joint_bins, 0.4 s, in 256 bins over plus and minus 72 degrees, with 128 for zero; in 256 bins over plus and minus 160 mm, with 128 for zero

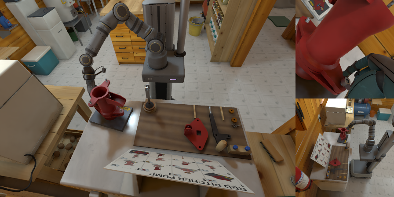R joints 94 42 50 97 10 35 -74, 410 -325 112, 5 1 -100, 99 15 5, 48, tips 13 -4 105, 15 77 107, 5 36 62. Torso joints 581. Base. Camera 879 89 722, -61 -15 -78, -13 99 -9

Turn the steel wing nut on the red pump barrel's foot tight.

127 132 126 120 126 133 126 167 128 128 128 128 131 127 128 128 128 128 128 128 128
